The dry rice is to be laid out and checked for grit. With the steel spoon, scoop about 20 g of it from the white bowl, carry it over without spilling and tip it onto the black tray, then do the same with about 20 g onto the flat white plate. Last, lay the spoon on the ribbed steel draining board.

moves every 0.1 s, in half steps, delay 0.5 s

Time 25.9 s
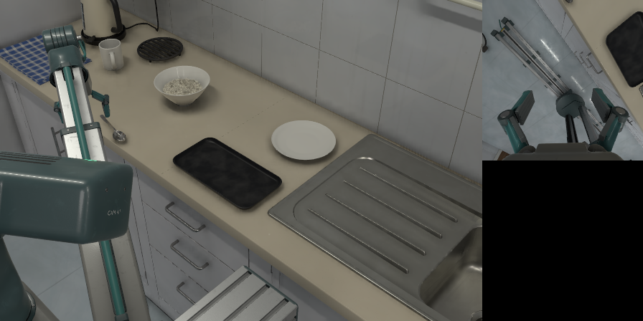C539 R398715559504599510599494515096e403668531

hold
B501500499
B503500497
B506500494
B509500491
B512500488
B515500485
B518500483
B522501480
B525502477
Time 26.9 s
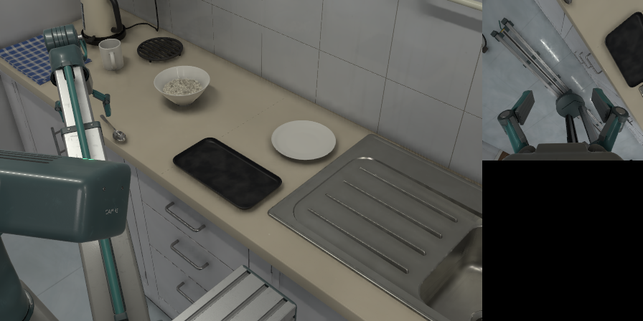C539 R398715560505599510599494514096e403668532

B528502473
B532502471
B535503468
B538505466
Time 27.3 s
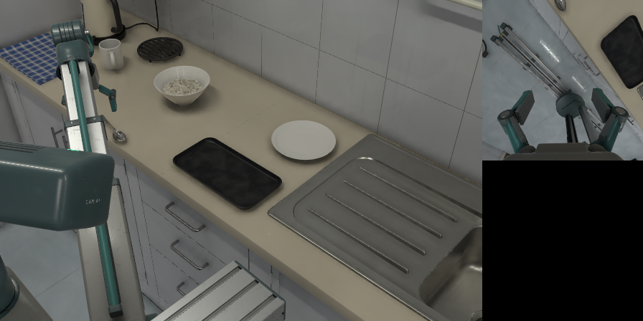C539 R401715566505599510599494510096e405668538

B541506463
B545507461
B549509459
B551512457
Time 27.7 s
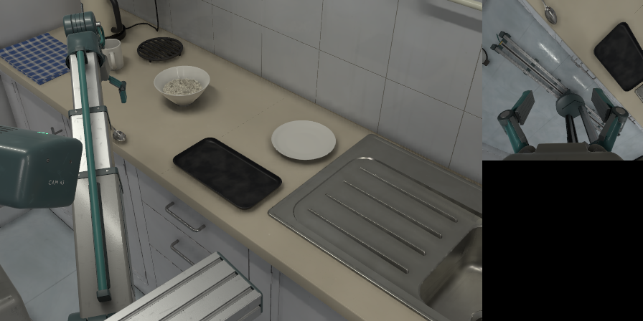C539 R407715577505599509600494503096e408668549

B554514455
B557516453
B559520452
B561523450
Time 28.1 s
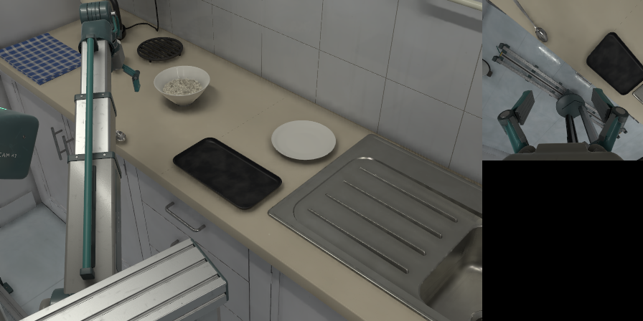C539 R414715592506599509600494492096e413668564

B563525448
B565528447
B565533446
B565536445
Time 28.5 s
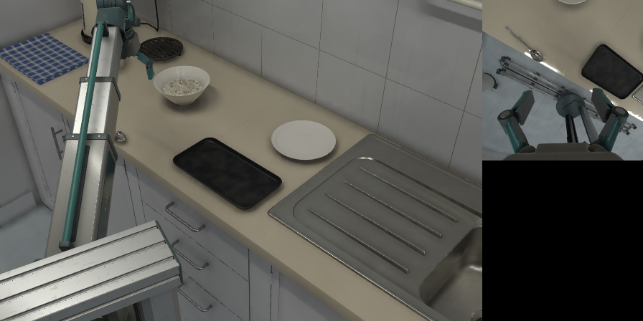C539 R422715609507599508598494480096e417668582

B566539444
B566542443
B565546443
B563549442
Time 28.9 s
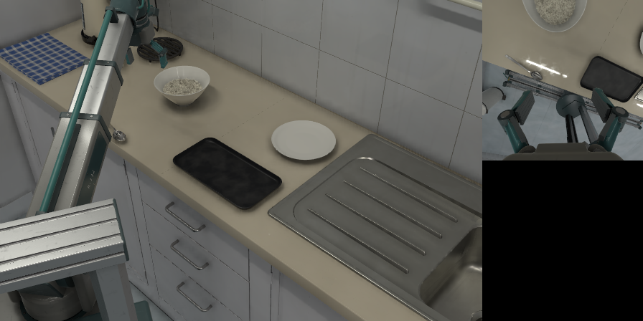C539 R430716626508599506594494466096e421668600

B562552442
B560554442
B557557443
B554559443
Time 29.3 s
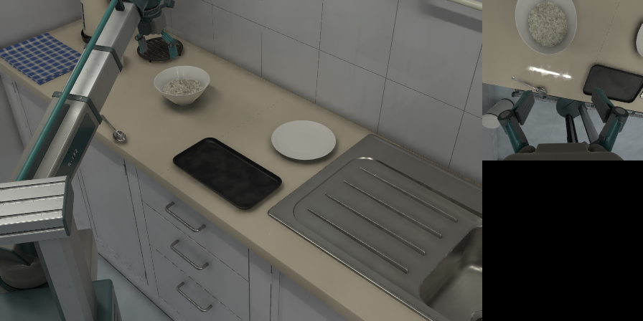C539 R436715641509599505587494451096e423668616

B551560443
B548560443
B544561444
B540562445
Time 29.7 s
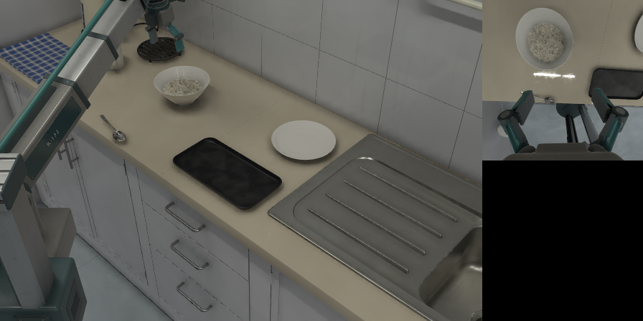C539 R441715652510599503578494437096e424668629

B537561447
B534560448
B530559449
B526558450
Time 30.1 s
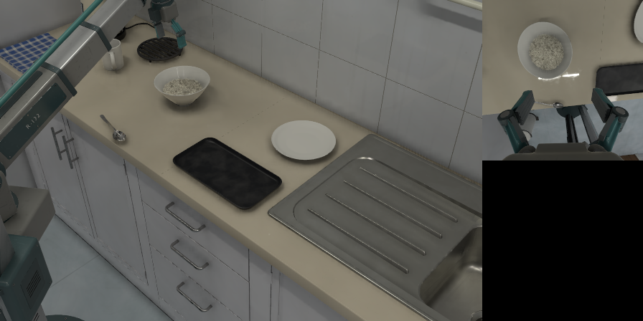C539 R444715658510599502567494426096e423668638

B523556452
B520553454
B517551456
B514548458
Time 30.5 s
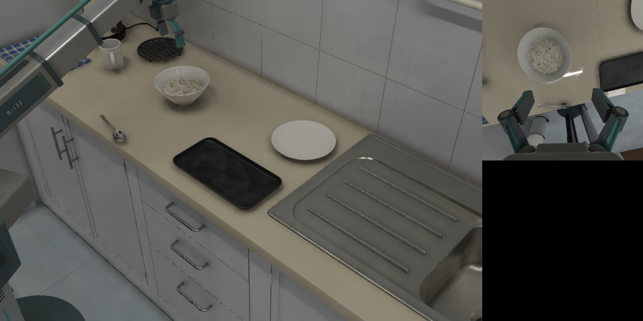C539 R444716659511599500554494416096e421668643

B512546460
B510542462
B508539464
B506536467
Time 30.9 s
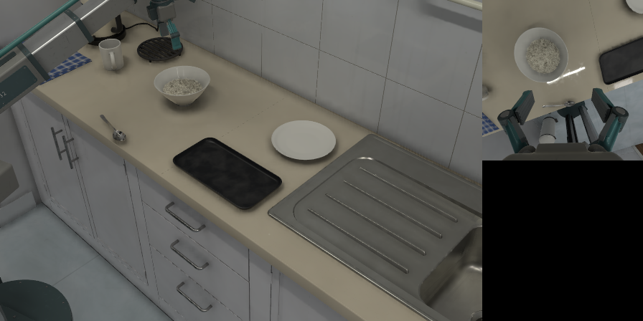C539 R443715657510599499542494410096e418668644

B505533470
B504530473
B503526475
B502523477
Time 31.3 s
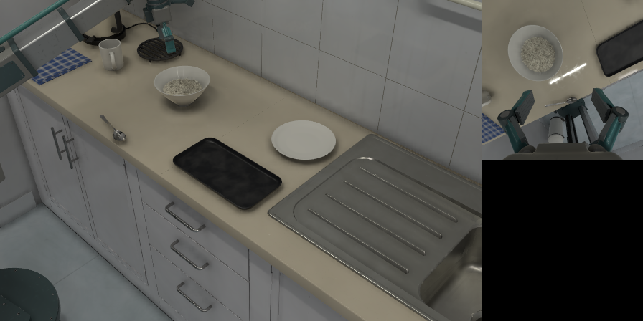C539 R440715652510599497531494405096e414668642

B501520480
B501517484
B501514487
B500510489
